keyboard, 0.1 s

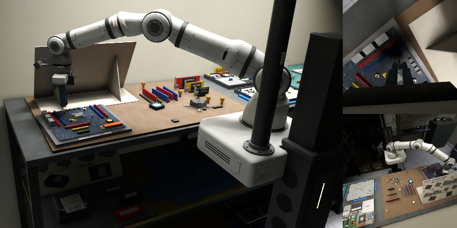R -381 500 1231, 0 100 0, -6 0 100, 11. Base. Camera 1430, 2 39 92, 100 -6 0

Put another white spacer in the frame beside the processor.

> f1 x2
